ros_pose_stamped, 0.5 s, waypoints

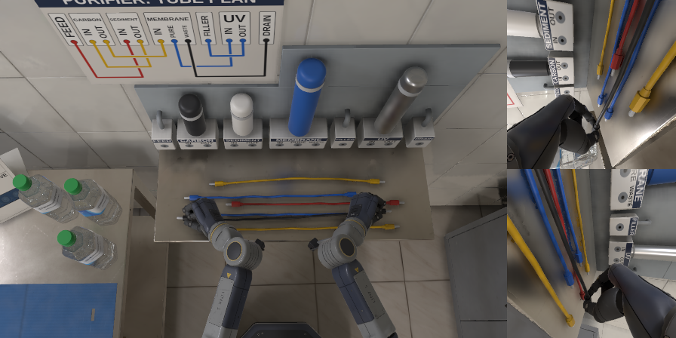R 530 -223 43, 7 -75 -66, 100 4 5, 1, tips 15 36 124, 16 58 125, 7 45 63, -10 43 56, -22 42 51. L 513 279 45, 0 75 -67, -100 -4 -5, 0, tips 15 -37 123, 19 -59 125, 7 -45 63, -10 -43 56, -22 -42 51. Base. Camera 253 106 1212, 32 0 -95, 0 -100 0
right_pose: {position: {x: 0.5302, y: -0.2226, z: 0.0434}, orientation: {x: 0.638, y: 0.650, z: -0.268, w: 0.313}}
right_gripper: {position: 0.0008}
right_thumb: {thumb_x: 0.0147, thumb_y: 0.0358, thumb_z: 0.1241}
right_index: {index_x: 0.0160, index_y: 0.0582, index_z: 0.1251}
right_middle: {middle_x: 0.0066, middle_y: 0.0449, middle_z: 0.0627}
right_ring: {ring_x: -0.0100, ring_y: 0.0425, ring_z: 0.0558}
right_little: {little_x: -0.0218, little_y: 0.0417, little_z: 0.0511}
left_pose: {position: {x: 0.5128, y: 0.2789, z: 0.0452}, orientation: {x: -0.665, y: 0.625, z: 0.279, w: 0.299}}
left_gripper: {position: 0.0001}
left_thumb: {thumb_x: 0.0146, thumb_y: -0.0366, thumb_z: 0.1233}
left_index: {index_x: 0.0188, index_y: -0.0587, index_z: 0.1251}
left_middle: {middle_x: 0.0067, middle_y: -0.0447, middle_z: 0.0627}
left_ring: {ring_x: -0.0101, ring_y: -0.0427, ring_z: 0.0562}
left_little: {little_x: -0.0219, little_y: -0.0416, little_z: 0.0513}
base: {forward: 0.0000, left: 0.0000, turn_left: 0.000}

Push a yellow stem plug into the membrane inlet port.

right_pose: {position: {x: 0.5182, y: -0.2244, z: 0.0158}, orientation: {x: 0.639, y: 0.649, z: -0.269, w: 0.313}}
right_gripper: {position: 0.0000}
right_thumb: {thumb_x: 0.0165, thumb_y: 0.0479, thumb_z: 0.1200}
right_index: {index_x: 0.0179, index_y: 0.0463, index_z: 0.1212}
right_middle: {middle_x: 0.0065, middle_y: 0.0450, middle_z: 0.0622}
right_ring: {ring_x: -0.0102, ring_y: 0.0428, ring_z: 0.0555}
right_little: {little_x: -0.0211, little_y: 0.0409, little_z: 0.0516}
left_pose: {position: {x: 0.4984, y: 0.2771, z: 0.0171}, orientation: {x: -0.665, y: 0.625, z: 0.280, w: 0.299}}
left_gripper: {position: 0.0000}
left_thumb: {thumb_x: 0.0173, thumb_y: -0.0461, thumb_z: 0.1205}
left_index: {index_x: 0.0168, index_y: -0.0486, index_z: 0.1218}
left_middle: {middle_x: 0.0067, middle_y: -0.0447, middle_z: 0.0626}
left_ring: {ring_x: -0.0101, ring_y: -0.0438, ring_z: 0.0551}
left_little: {little_x: -0.0218, little_y: -0.0416, little_z: 0.0504}
base: {forward: -0.0001, left: 0.0000, turn_left: 0.000}
